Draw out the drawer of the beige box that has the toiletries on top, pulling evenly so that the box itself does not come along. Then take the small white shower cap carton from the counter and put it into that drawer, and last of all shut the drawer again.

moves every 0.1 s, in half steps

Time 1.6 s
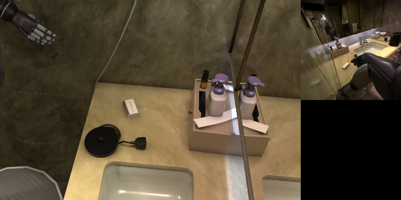C545 R415670501560566545558502418081t513490603i518589604m503590605r489590602l476588586e388590464

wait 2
Ri501500500r500491501l500498501
Rm501500500r500464495l502480506
Ri502500500m502500500r502446473l505455497
Rr502456456l506448473
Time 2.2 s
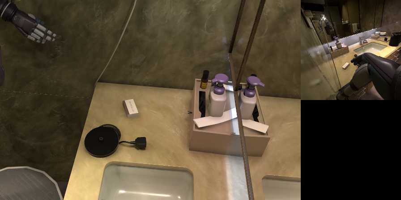C545 R415670501560566545558503418081t513490603i519589604m504590605r489555597l478567591e388590464

Rr502478462l504466460
hold
Rr500500495l500500487
Rt500501500i500499500m500499500r500501496l500501495
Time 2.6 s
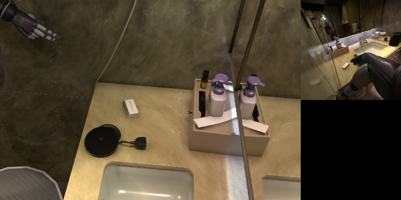C545 R415670501560566545558503418081t513489603i520589604m505590605r491533559l482533552e388590464

R504500498502502504500t500512501i500485501m500488500e517500498
R512502495508508509500e547500495
R521504491513512514500t500514501i500487500m500488500r500500499e567502488
R529506489516516516500t500512500i500489500m500488500e568502482
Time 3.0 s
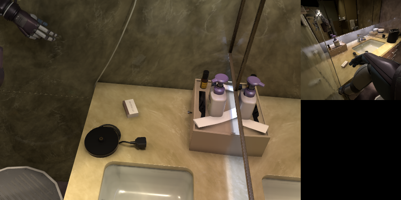C545 R417670500558568545553511416062t513501604i520574605m505578605r491534556l482533550e397590462

R533508487519518518500t500513500i500488500m500488500e562500473
R534508485520522521500t500507500i500495500m500488500
R537508484521522524500t500505500i500495500m500495500e570506460
R540508484522522522500t500503500m500496500e573510454
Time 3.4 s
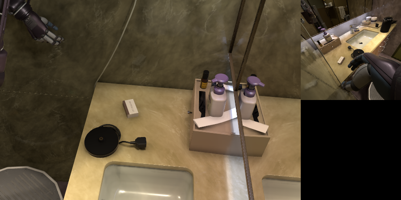C545 R425672497554570547537530412040t513512605i520565605m505565605r491534556l482533550e411591455

R542510483522524522500t500503500
R542510483522524522500t500503500i500498500m500497500
R540510484522524522500t501511498i500494499m500493498r500500498l500500499
R541512482522524522500t500501500i500501500m500499500r500500499l501500500
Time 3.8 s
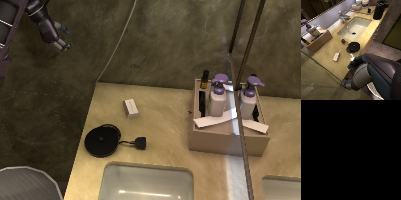C545 R434675493551571549514549414031t513517604i520561605m505561605r491534556l482533550e425594444

R542512483521526519500i500502500m500502500e561528443
R544512484521526519500r500500501l500500501e566540441
R545514482521526519500i500501500m500502500e570552434
R547514483521526519500e567560432
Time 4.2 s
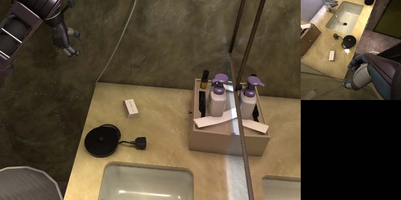C545 R444677490550570551490563423034t513516605i520563605m505563605r492534556l482533550e439602431

R548516481521526519500e554558434
R548516481522526518500e548564433
R548518481522528518500e543568435
R550518481522528518500e534568437
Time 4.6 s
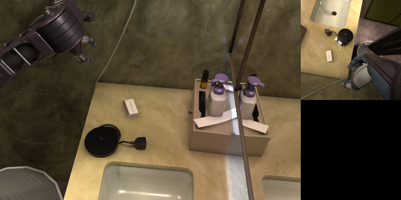C545 R455681486550569552466571438034t513516605i520563605m505563605r492534556l482533550e450616417

R553520480522528518500e529574438
R553520480522528518500e524578442
R555522481520528517500e519578444
R555522481521528515500e512574451
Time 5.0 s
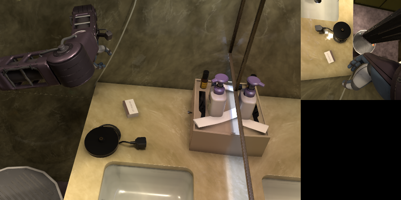C545 R467686481551568553445573459034t513516605i520563605m505563605r492534556l482533550e455632405

R556524479522528513500e505570452
R558524480522528513500e501564459
R558526480522528513500e498560464
R558528480522528513500e496556467
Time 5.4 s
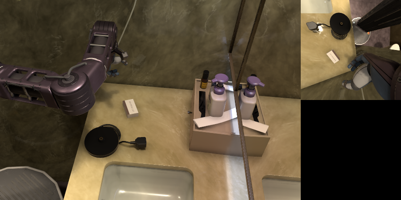C545 R480691477555565553431571485034t513516605i520563605m505563605r492534556l482533550e456646396

R558528480522530513500
R560530480522530513500
R559530481523530511500
R558530480523530511500
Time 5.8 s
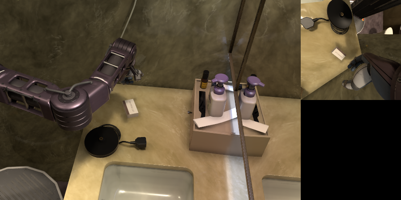C545 R494698472560562551424564512034t513516605i520563605m505563605r492534556l482533550e454653392

R557530482523530511500
R556530484524528510500
R556532484524530510500
R553532484523530511500
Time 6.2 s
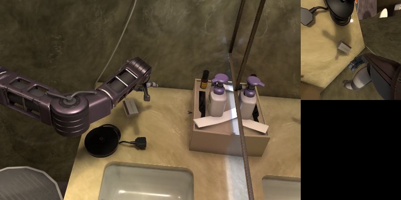C545 R506705468566558547425552540034t513516605i520563605m505563605r492534556l482533550e454656390

R549528487522530510500
R546528488522532510500
R544528488522532510500
R541526489520532509500
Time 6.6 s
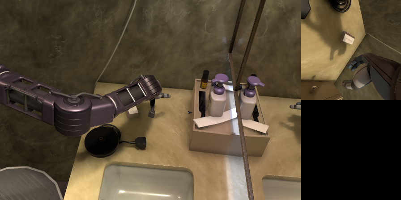C545 R517711465571557541433538564034t513516605i520563605m505563605r492534556l482533550e455658392

R537522492519532511500
R534522494519532511500
R531520495517532510500
R528518495517534510500
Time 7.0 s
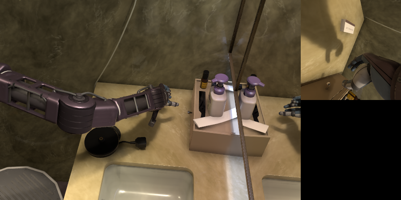C545 R526716463575558531448522582034t513516605i520563605m505563605r492534556l482533550e456660395

R525516496517534510500
R523516497515534511500
R520514498515534511500
R519512499516536509500
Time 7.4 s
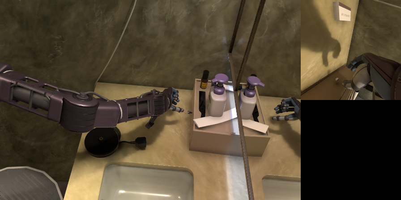C545 R531720462576562519470508595034t513516605i520563605m505563605r492534556l482533550e457661397

R516510500514536508500
R513508501513536510500
R512506503511534509500
R510506503509532508500
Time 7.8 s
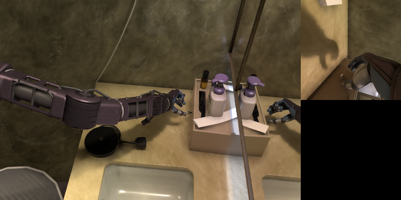C545 R535723461575566505496497600034t513516605i520563605m505563605r492534556l482533550e459661400

R505504503509526505500
R503502502505520503500
R502500501503514502500
hold
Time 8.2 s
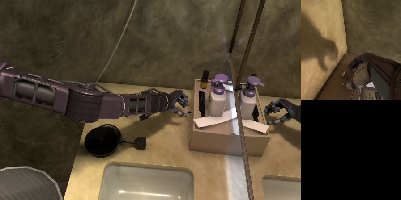C545 R537724461573568496512493599034t513516605i520563605m505563605r492534556l482533550e460659403

hold
hold
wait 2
R496494500
hold
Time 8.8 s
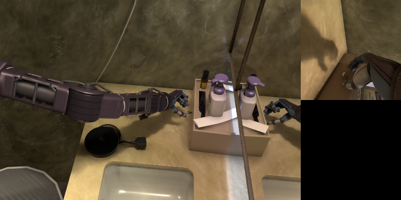C545 R537724461573568496512493599034t513516605i520563605m505563605r492534556l482533550e460659403

hold
hold
R499506506503498499500t500506500i500495500m500495500
R502512508507498500500
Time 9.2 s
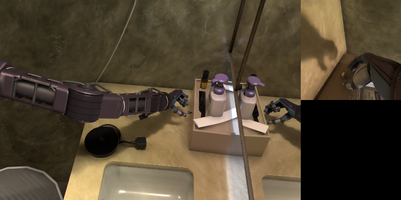C545 R537724462573568497512492599032t513517605i520562605m505562605r492534556l482533550e460660403

R509516508509500501500i500495500
R517514503507500500500t500505500i500495500m500495500
R516514500t500504500i500495500
R514512499t500504500i500495500m500495500
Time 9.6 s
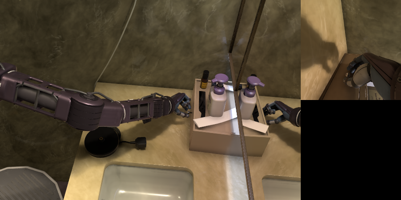C545 R540728463573568500511487599019t513524605i520555605m505556605r492534556l482533550e460668404

R507504500t500505500i500495500m500495500
R502500501i500495500m500496500
Rt500505500i500495500m500496500
Rt499500500i500496500m500495500
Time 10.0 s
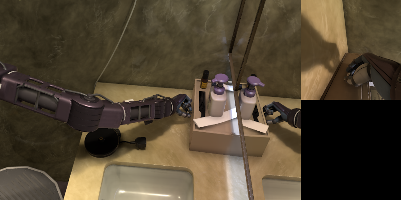C545 R541729463573568501511487599010t513527605i520549605m505551605r492534556l482533550e460670405

Rt500501499i500499500m500497500
Rt501514495i499494498m499495498r500500499l501500499
Rt503526489i498489495m499491495r500500497l501500498
R500496500t504531485i497487493m499488493
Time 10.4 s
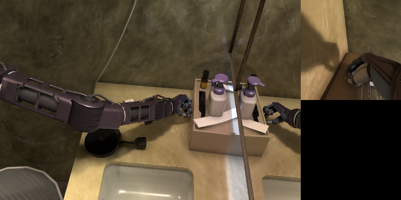C545 R541729462573568500511487599002t513531604i519543604m505548604r492534555l482533549e459670405

R498494503t503527486i498492495l500500498
R485492505t502525487i498492496r500500498l500500498
R468490507t501522489i499493497r500500498
R451490509t500520490r500500498l501500498
